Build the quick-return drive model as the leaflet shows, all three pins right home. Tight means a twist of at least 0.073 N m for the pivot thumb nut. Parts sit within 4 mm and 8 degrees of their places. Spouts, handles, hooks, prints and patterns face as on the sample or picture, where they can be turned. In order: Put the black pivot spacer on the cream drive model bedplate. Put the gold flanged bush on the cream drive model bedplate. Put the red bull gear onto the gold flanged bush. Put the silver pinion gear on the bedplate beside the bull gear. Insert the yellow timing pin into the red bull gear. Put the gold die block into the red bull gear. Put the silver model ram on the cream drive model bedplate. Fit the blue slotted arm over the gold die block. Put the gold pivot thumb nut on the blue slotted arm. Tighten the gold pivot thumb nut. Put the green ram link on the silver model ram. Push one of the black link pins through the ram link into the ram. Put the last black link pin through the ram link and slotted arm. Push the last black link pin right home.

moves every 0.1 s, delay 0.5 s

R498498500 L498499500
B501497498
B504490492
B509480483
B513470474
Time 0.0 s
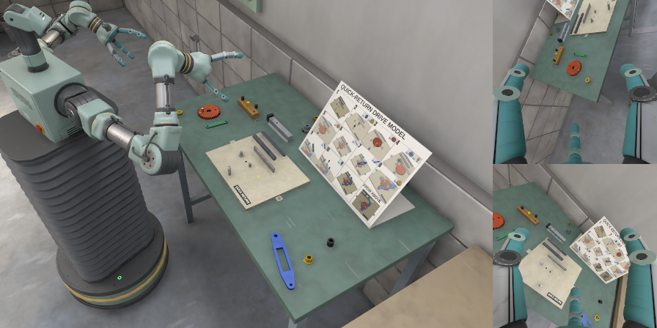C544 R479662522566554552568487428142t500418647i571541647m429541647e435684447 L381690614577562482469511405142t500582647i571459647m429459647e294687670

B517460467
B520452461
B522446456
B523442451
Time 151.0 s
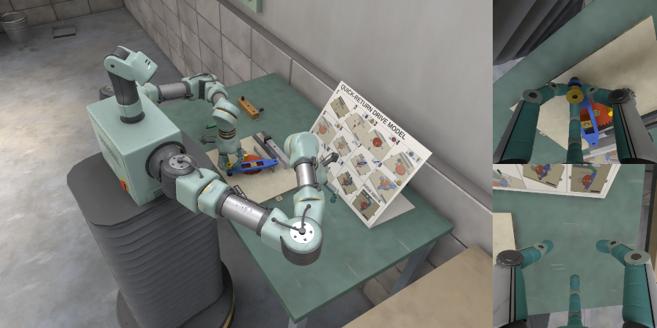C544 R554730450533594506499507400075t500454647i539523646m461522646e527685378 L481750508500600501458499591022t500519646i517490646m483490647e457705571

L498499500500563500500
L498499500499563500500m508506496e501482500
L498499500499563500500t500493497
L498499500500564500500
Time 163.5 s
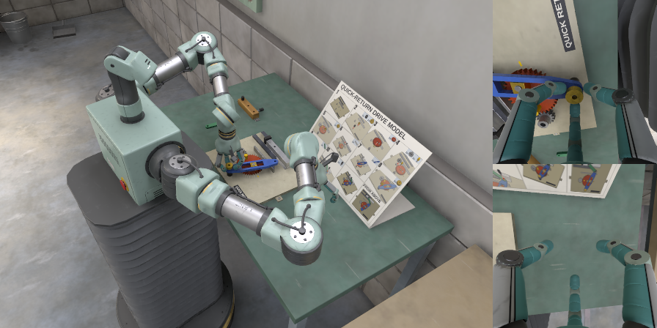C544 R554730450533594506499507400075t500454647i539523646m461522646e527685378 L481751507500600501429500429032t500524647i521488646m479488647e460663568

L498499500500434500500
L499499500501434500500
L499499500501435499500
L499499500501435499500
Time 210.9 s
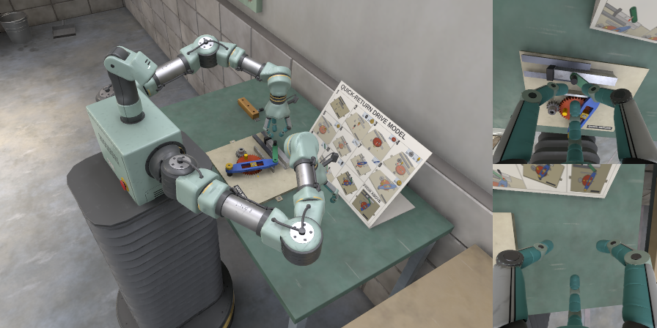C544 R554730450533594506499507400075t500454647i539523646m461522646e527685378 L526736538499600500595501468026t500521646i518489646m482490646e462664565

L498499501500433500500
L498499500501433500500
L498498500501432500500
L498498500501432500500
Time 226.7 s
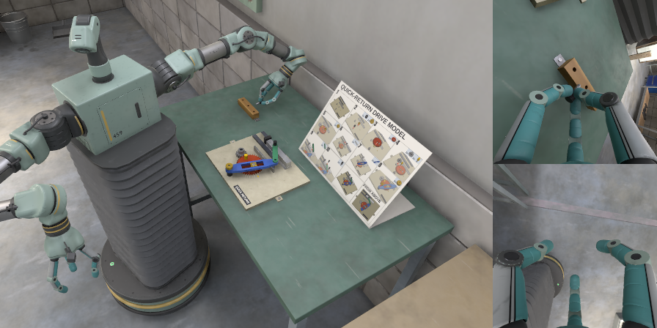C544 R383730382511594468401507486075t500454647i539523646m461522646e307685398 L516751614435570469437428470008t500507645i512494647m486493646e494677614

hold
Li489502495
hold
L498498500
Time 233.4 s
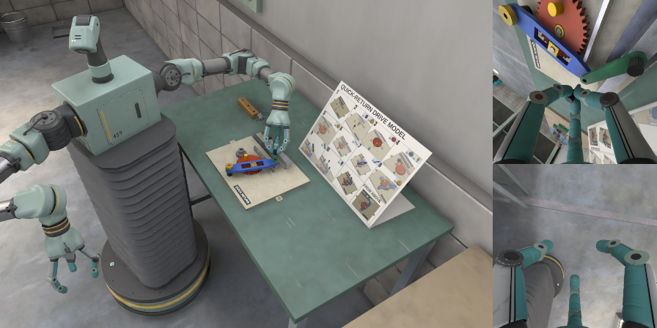C544 R383730382511594468401507486075t500454647i539523646m461522646e307685398 L524742518488582444519557580008t500507645i511494646m486493646e495701611

hold
hold
hold
L499502502
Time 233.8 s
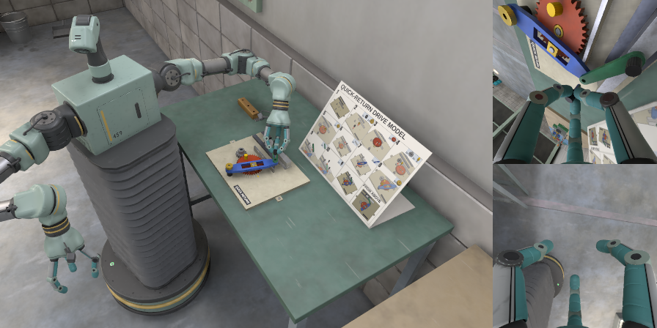C544 R383730382511594468401507486075t500454647i539523646m461522646e307685398 L525742519488582444519557580008t500507645i511494646m486493646e495701612

L499505504
L499506504
L499506503i489503494
L498506501
L498506501
L498506501t500499500i489502495
L499506502
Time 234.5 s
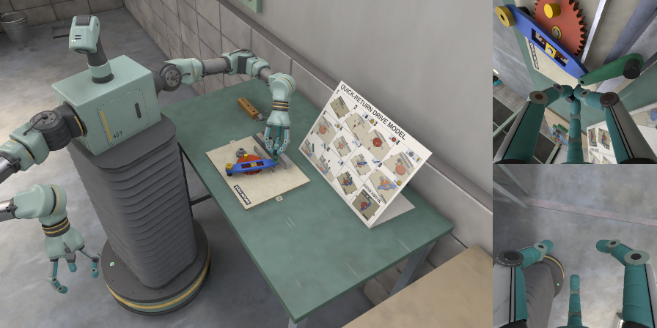C544 R383730382511594468401507486075t500454647i539523646m461522646e307685398 L525743519488582444519557580008t500507645i511494646m486493646e494701612

hold
L499501501
hold
hold
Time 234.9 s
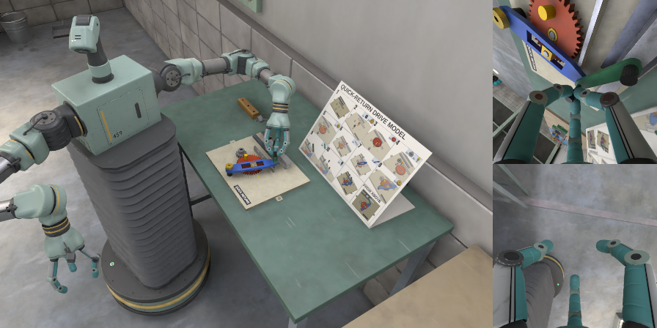C544 R383730382511594468401507486075t500454647i539523646m461522646e307685398 L525746520488582444519557580008t500507645i511495646m486492646e494702612

L499499501
L499500501i491501496m508502496
Lt500499500i497500499m503501499
Lt500501500i501500500m499500500
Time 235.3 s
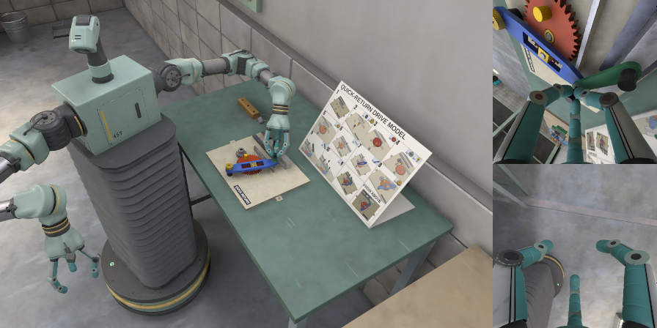C544 R383730382511594468401507486075t500454647i539523646m461522646e307685398 L525747520488582444519557580008t500507646i512495646m486492646e494702612

Lt500503500i502499500m498499500
Li502499500
Lm499499500
Lt500504500i503498500m497498500
L499498501t500508500i502498500m498498500
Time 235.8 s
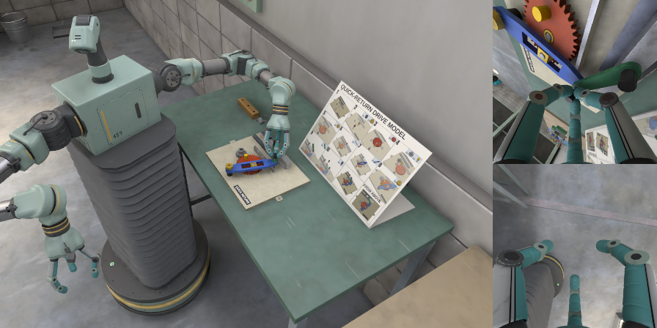C544 R383730382511594468401507486075t500454647i539523646m461522646e307685398 L525748520488582444519557580008t500507646i512495646m485492646e494703612

Li501498500m500499500
Lt500505501m502500500
Li500499500m502501500
L499498501t500502501
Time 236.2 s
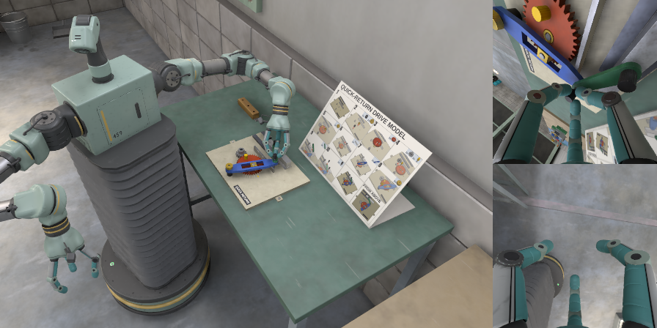C544 R383730382511594468401507486075t500454647i539523646m461522646e307685398 L525748520488582444519557580013t500510646i514494647m483491646e494703612

L499498501
L499498501
hold
Lt500502500
hold
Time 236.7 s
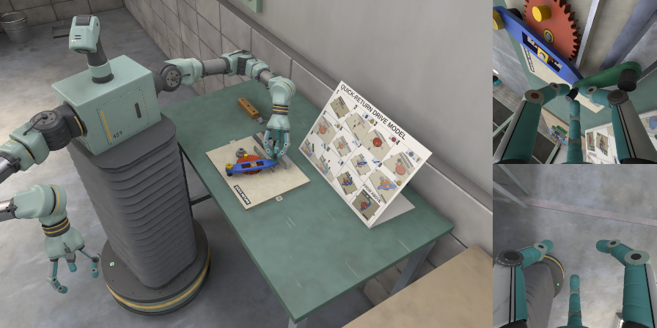C544 R383730382511594468401507486075t500454647i539523646m461522646e307685398 L525747520488582444519557580020t500517646i516492647m483490646e494702612

hold
L498498499507501499500t500505501i504498500m497498500
L498497498513501497500t500506501
L498496496518501495500t500506501i503498500
L499496495520501495500t500505501
L499497495520501495500
L498497495520501496500t500499500
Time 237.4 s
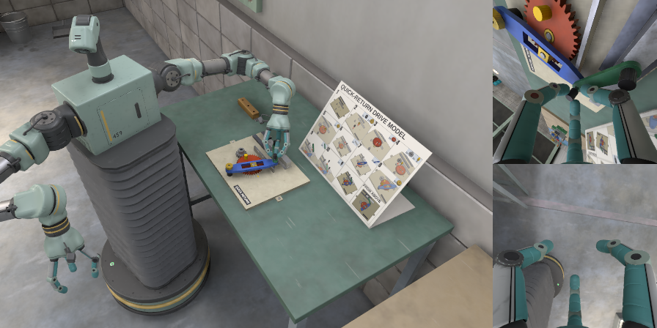C544 R383730382511594468401507486075t500454647i539523646m461522646e307685398 L525747520488582444519557580021t500519646i516491647m484491646e494702612

L498497495519501496500t500497499
L498498495519501496500
L498499496519500495500
L498499496518500496500
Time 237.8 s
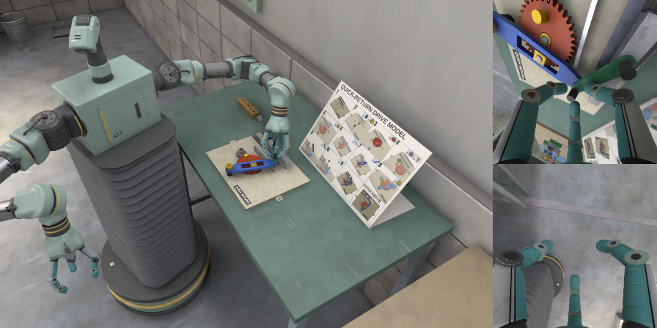C544 R383730382511594468401507486075t500454647i539523646m461522646e307685398 L525747519492593463523538590030t500525647i519489647m481489646e498704605

L498498497512500497500
L499498499
hold
hold
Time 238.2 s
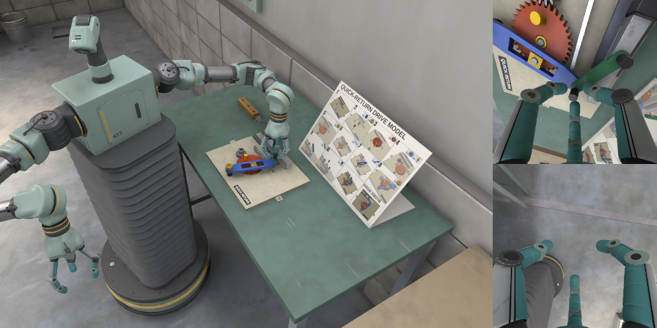C544 R383730382511594468401507486075t500454647i539523646m461522646e307685398 L524747518497599486526514596029t500523646i519489647m481489646e505704593

hold
hold
hold
hold
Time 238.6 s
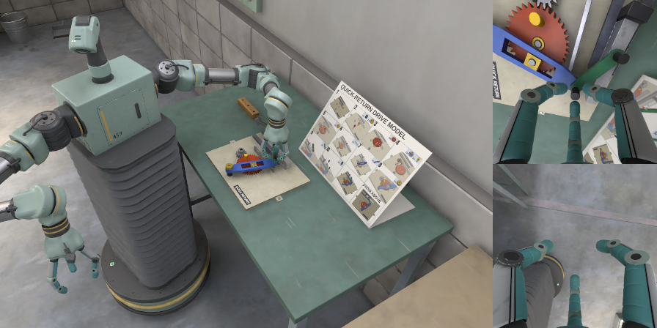C544 R383730382511594468401507486075t500454647i539523646m461522646e307685398 L524747517500600500526500597028t500523646i519489647m481489646e508702584

hold
L500500501t500496500i496502500m503502500
L500500500m504502500
Lt500496500i496502500m504502500
Lt500496500i496502500m504502500
Lt500496500i496502500m504502500
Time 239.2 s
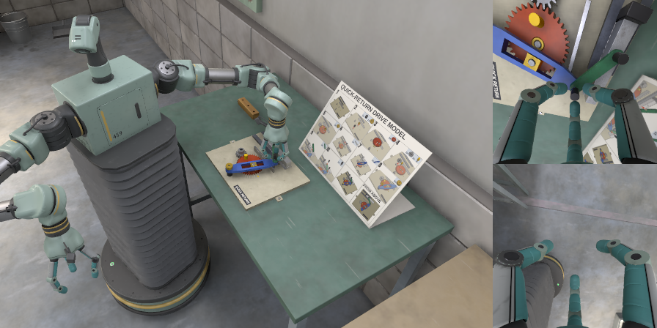C544 R383730382511594468401507486075t500454647i539523646m461522646e307685398 L524747517500600500526500597028t500523646i519489647m481489646e508702584

Lt500496500i496503500m504502500
Lt500496500i495503500m504503500
Lt500498500i498501500m504503500
L499501501t500499500m501500500
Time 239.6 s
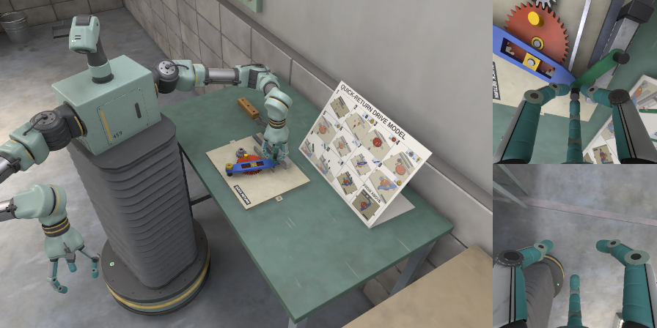C544 R383730382511594468401507486075t500454647i539523646m461522646e307685398 L525747517500600500526500597020t500518646i516491647m484491646e508702584

L499504501t500493496i490506494m509505494
L499507501t500485492i480512487m518510488
L500508501t500479487i473516479m525515480
L500509501t500477486i470517476m527516478
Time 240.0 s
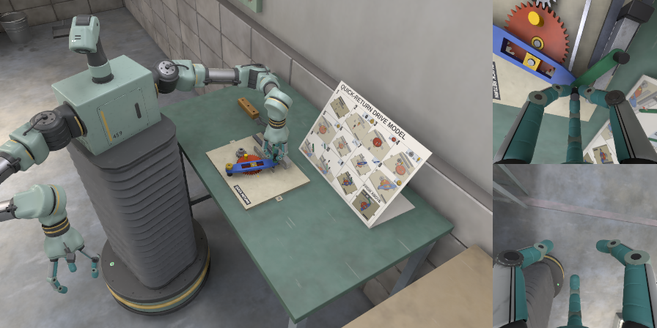C544 R383730382511594468401507486075t500454647i539523646m461522646e307685398 L524747517500600500526500597012t500515647i512493647m488493647e508702584

L500509501t500475484i468519473m529517475
L500510501m529517476
L500510501
Li469519474
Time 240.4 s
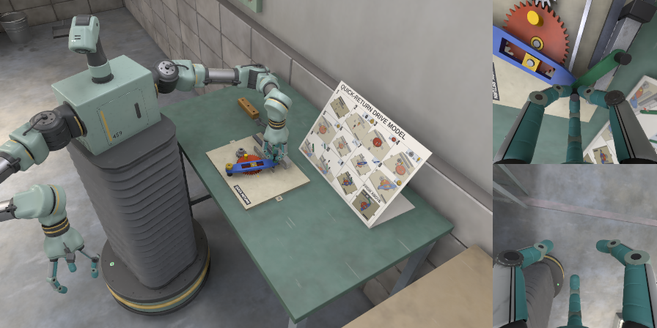C544 R383730382511594468401507486075t500454647i539523646m461522646e307685398 L524748517500600499526500597010t500513646i511493646m490494646e508703584

L499509501
hold
hold
L499503501
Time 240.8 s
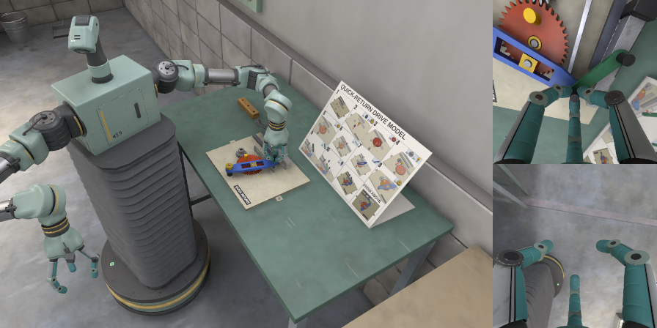C544 R382730382511594468401507486075t500454647i539523646m461522646e307685398 L525750517500600499526501597008t500512645i511494646m491494645e508704584

L499499501t500481489i475515482m523514483
L499498501t500493497i491505495m509505495
Lt500501500i501500500m499500500
Lt500502500i501499500m498499500
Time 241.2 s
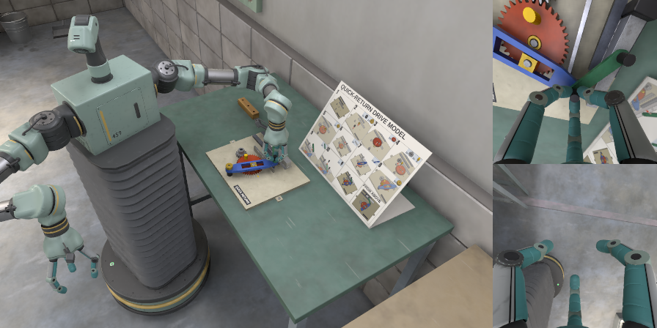C544 R382730382511594468401507486075t500454647i539523646m461522646e307685398 L525750517501600499526501597008t500512645i511494646m490494645e508704584

Lt500503500i502499500m498499500
hold
Lt500501499
Lt500499499m500500499
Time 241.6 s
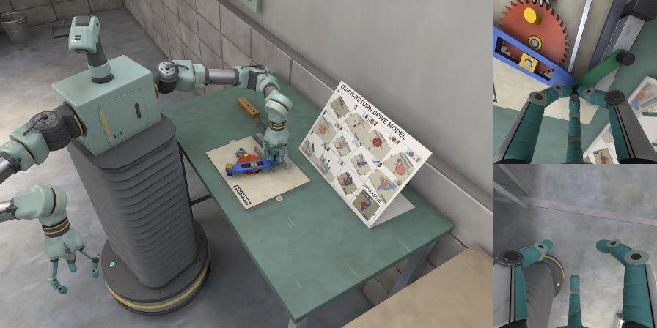C544 R383730382511594469401507486075t500454647i539523646m461522646e307685398 L525749516500600500526500597009t500513646i511493646m490494645e508704584

hold
Lt500499500
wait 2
L499487501
L499476501t500504501i504498500m496498501
L497466502500501499500t500514501i512493500m488493501e504480500
L493464504500502498500t500523501i519489500m480489501e503478503
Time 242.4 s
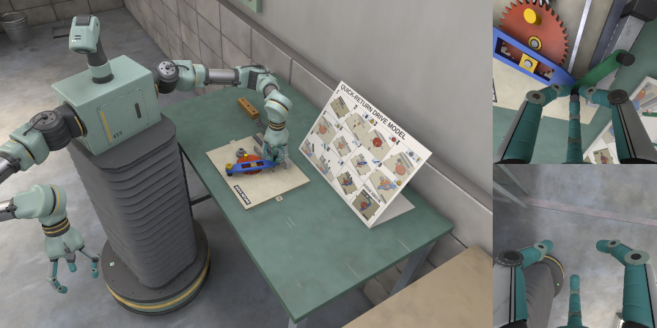C544 R383730382511594468401507486075t500454647i539523646m461522646e307685398 L525749517500600500526500597014t500515645i514492646m487492645e508704584

L484462508499504495500t500523501i520489500m479488501e501476508
L475462512498507493500e498480514
L467461517497509491500
L464462518497510489500
L467467517497509490500
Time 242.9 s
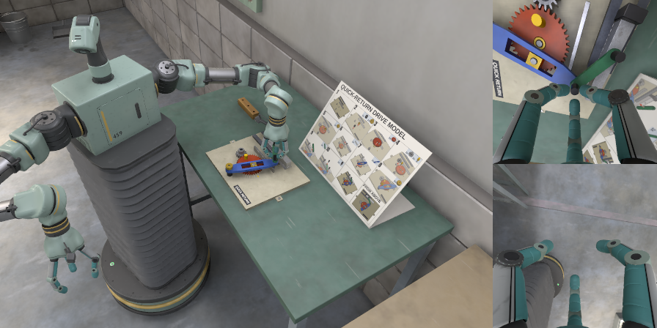C544 R383730382511594468401507486075t500454647i539523646m461522646e307685398 L524743517500600500526500597023t500520646i517490646m484490645e509700584

L474475513498507492500
L485485508499504496500
hold
L498498501
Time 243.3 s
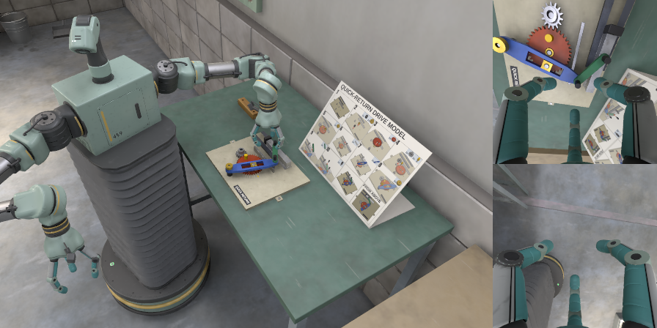C544 R383730382511594468401507486075t500454647i539523646m461522646e307685398 L519732519507600498532500595065t500541647i535480646m465480646e508692589

hold
hold
L499499501
hold
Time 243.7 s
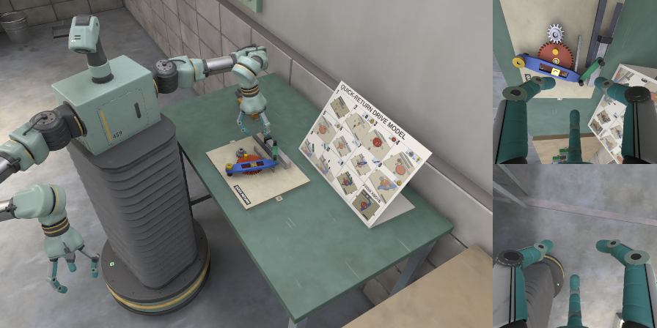C544 R383730382511594468401507486075t500454647i539523646m461522646e307685398 L508720525519598493542499591069t500543647i537479646m463479646e507688594

hold
hold
hold
hold
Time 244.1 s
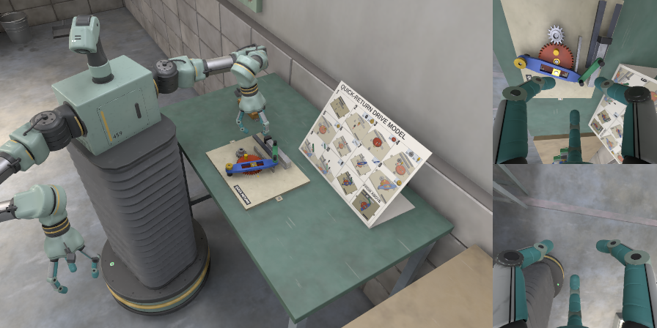C544 R383730382511594468401507486075t500454647i539523646m461522646e307686398 L508720525518598493542499591069t500543647i537479646m463479646e507687594

hold
hold
hold
hold
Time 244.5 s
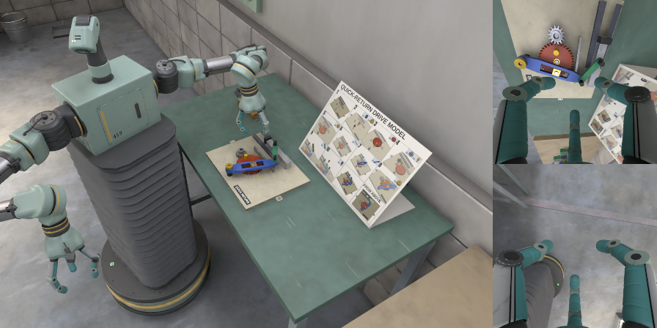C544 R383730382511594468401507486075t500454647i539523646m461522646e307685398 L508720525518598493542499591069t500543647i537479646m463479646e507687594

hold
hold
hold
hold
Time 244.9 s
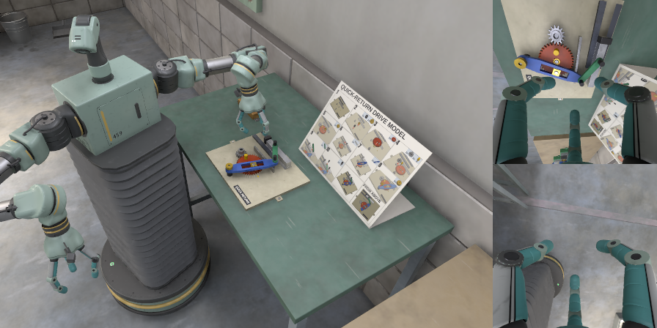C544 R383730382511594468401507486075t500454647i539523646m461522646e307685398 L508720525518598493542499591069t500543647i537479646m463479646e507687594

done
